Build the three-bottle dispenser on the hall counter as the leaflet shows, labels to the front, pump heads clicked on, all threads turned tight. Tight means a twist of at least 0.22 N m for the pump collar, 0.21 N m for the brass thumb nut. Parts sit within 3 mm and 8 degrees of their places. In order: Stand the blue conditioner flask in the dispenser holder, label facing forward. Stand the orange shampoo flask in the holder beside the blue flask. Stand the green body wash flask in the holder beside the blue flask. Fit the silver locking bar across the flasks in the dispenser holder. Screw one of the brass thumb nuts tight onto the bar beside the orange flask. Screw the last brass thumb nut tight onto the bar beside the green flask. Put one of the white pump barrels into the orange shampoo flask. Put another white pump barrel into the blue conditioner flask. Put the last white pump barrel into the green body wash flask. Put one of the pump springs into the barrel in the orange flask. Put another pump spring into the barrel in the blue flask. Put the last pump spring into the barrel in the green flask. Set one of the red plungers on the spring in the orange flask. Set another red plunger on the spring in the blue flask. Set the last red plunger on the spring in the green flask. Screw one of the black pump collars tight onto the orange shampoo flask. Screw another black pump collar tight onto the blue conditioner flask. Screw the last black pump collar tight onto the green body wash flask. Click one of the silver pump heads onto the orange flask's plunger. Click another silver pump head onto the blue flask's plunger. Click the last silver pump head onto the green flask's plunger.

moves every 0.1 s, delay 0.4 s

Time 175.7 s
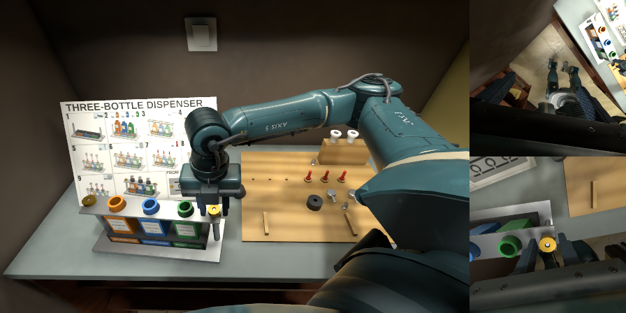C541 R488603321499600500599501510038e561548341 L405503255500600499582501557110e403479186 E465541

R500500500500500500500
hold
R500500500500504500500
R500500500500524500500e499498500
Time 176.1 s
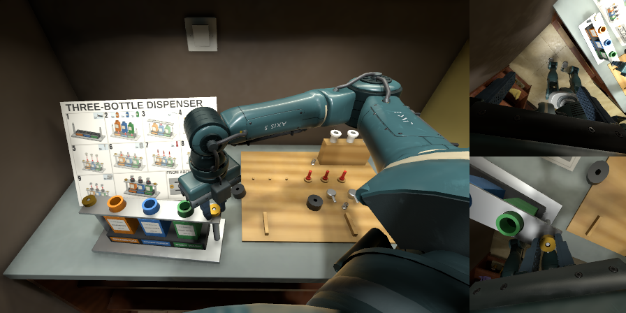C541 R488603321499600500580501560026e561547341 L405503255500600499582501557110e403479186 E465541

R500500500500546500500
R500500500500558501500
R500500500500560501500
R500500500500560501500e501500500
R500500500500560501500
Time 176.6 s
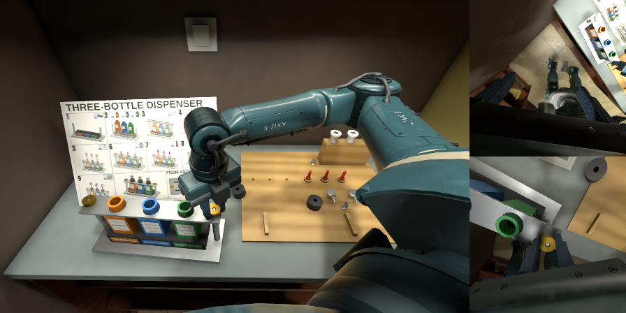C541 R487603321499600500587501549025e561547341 L405503255500600499582501557110e403479186 E465541

R500500500500560501500
R500500500500560501500
R500500500500560501500
R500500500501557501500
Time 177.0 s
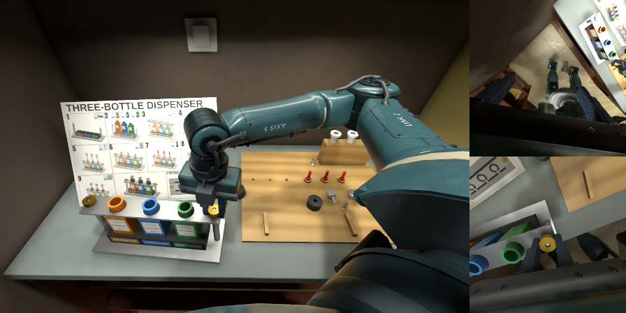C541 R488603321500600500591500458025e561548341 L405503255500600500582501557110e403479186 E465541

R500500500501546501500
R500500500501534501500e501499500
R500500500500528500500
R500500500500526500500
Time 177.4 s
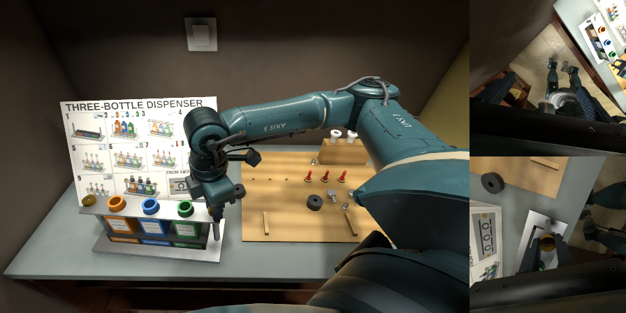C541 R487603321500600500528500404025e561550341 L405503255500600500582501557110e403479186 E465541

R500500500500525500500
R500500500500526500500
R500500500500526500500
R500500500500526500500
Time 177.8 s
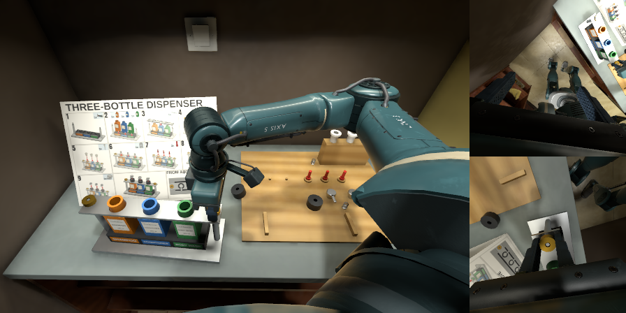C541 R487603321499600500479500402025e561550341 L405503255500600499582501557110e403479186 E465541

R500500500500526500500
R500500500500525500500
R500500500500499500500
hold
